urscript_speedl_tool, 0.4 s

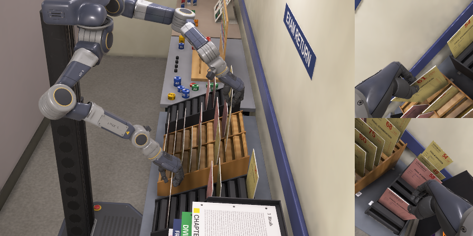R 4 1048 1246, 0 100 0, 100 0 6, 14, tips 16 32 124, 21 61 125, 4 61 125, -13 62 121, -28 64 109. L 245 868 1512, 0 100 9, -97 -2 22, 0, tips 15 -38 124, 21 -51 126, 4 -51 125, -13 -49 122, -27 -49 109. Base. Camera 2014, 2 53 85, 100 -3 0

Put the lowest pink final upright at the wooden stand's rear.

speedl(in_tool([0.000, 0.000, 0.000, 0.00, 0.00, 0.00]), a=5) # right
rq_move(218) # right
set_thumb([0.000, 0.000, 0.000]) # right
set_index([0.000, 0.000, 0.000]) # right
set_middle([0.000, 0.000, 0.000]) # right
set_ring([0.000, 0.000, 0.000]) # right
set_little([0.000, 0.000, 0.000]) # right
speedl(in_tool([0.007, 0.001, 0.045, 0.00, 0.00, 0.00]), a=5) # left
rq_move(254) # left
set_thumb([0.000, 0.000, 0.000]) # left
set_index([0.000, 0.000, 0.000]) # left
set_middle([0.000, 0.000, 0.000]) # left
set_ring([0.000, 0.000, 0.000]) # left
set_little([0.000, 0.000, 0.000]) # left
set_base([0.000, 0.000, 0.000])
